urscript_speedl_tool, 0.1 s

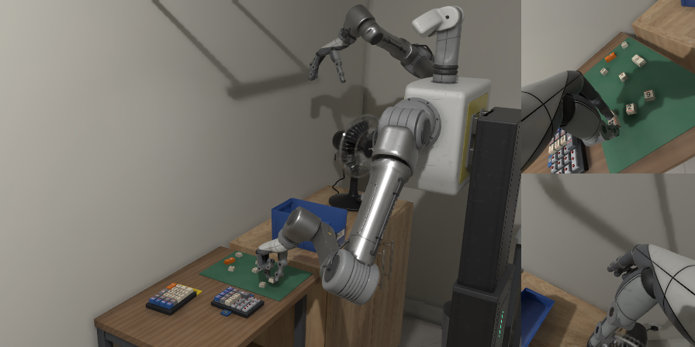R 237 265 1992, 0 100 0, -80 0 60, 104, tips 9 -10 133, 25 112 135, 7 113 135, -11 113 131. L 41 803 1522, -1 100 -1, 81 0 -58, 3, tips 16 -37 135, 17 -64 136, 7 -47 73, -11 -45 65. Base. Camera 1647, 0 30 95, 100 -1 0

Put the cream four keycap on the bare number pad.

speedl(in_tool([0.007, 0.001, -0.001, 0.00, 0.00, 0.00]), a=5) # right
rq_move(0) # right
set_thumb([0.000, 0.000, 0.000]) # right
set_index([0.000, 0.000, 0.000]) # right
set_middle([0.000, 0.000, 0.000]) # right
set_ring([0.000, 0.000, 0.000]) # right
speedl(in_tool([-0.169, 0.025, -0.036, 0.00, 0.06, 1.55]), a=5) # left
rq_move(255) # left
set_thumb([0.000, 0.000, 0.000]) # left
set_index([0.000, 0.000, 0.000]) # left
set_middle([0.000, 0.000, 0.000]) # left
set_ring([0.000, 0.000, 0.000]) # left
set_base([0.000, 0.000, 0.00])
